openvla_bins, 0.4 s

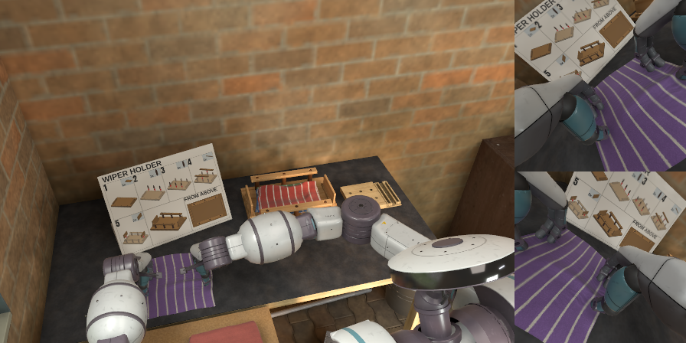R -181 343 1541, 0 78 63, -35 -59 73, 38, tips 21 27 154, 30 90 154, 6 81 155. L -364 369 1512, 1 77 64, 8 64 -77, 34, tips 21 -29 153, 30 -89 155, 6 -76 154. Base. Camera 1261, -1 -77 -63

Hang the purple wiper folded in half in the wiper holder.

128 128 128 128 128 128 16 130 143 124 128 119 126 128 123 126 128 128 128 128 128 128 10 129 121 127 128 133 127 128 132 128 128 128 128
